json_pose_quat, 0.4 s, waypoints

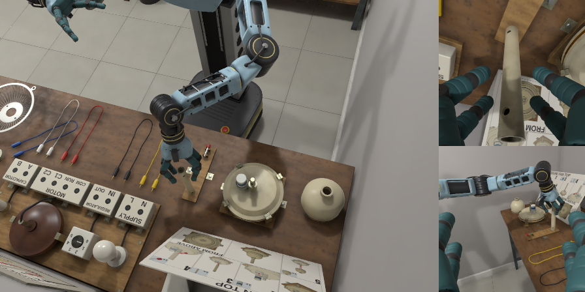R 400 -124 1158, 10 99 -7, 99 -11 -13, 112, tips 19 -66 131, 19 66 131, -19 66 131, -19 -66 131. L 642 321 948, 32 21 -92, -55 84 0, 41, tips 19 28 131, 19 -29 131, -19 -28 131, -19 28 131. Base. Camera 883 670 1852, -36 -29 -89, -47 88 -10
{"right": {"position": [0.400, -0.124, 1.158], "rotation": [0.491, -0.574, -0.453, -0.473], "gripper": 0.112, "thumb": [0.019, -0.066, 0.131], "index": [0.019, 0.066, 0.131], "middle": [-0.019, 0.066, 0.131], "ring": [-0.019, -0.066, 0.131]}, "left": {"position": [0.642, 0.321, 0.948], "rotation": [0.187, -0.279, 0.940, 0.056], "gripper": 0.041, "thumb": [0.019, 0.028, 0.131], "index": [0.019, -0.029, 0.131], "middle": [-0.019, -0.028, 0.131], "ring": [-0.019, 0.028, 0.131]}, "base": [0.000, 0.000, 0.000]}

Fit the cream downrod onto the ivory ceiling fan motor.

{"right": {"position": [0.400, -0.123, 1.158], "rotation": [0.491, -0.574, -0.454, -0.473]}, "left": {"position": [0.660, 0.333, 0.943], "rotation": [0.191, -0.278, 0.940, 0.056], "middle": [-0.019, -0.029, 0.131], "ring": [-0.019, 0.029, 0.131]}, "base": [0.000, 0.000, -0.001]}
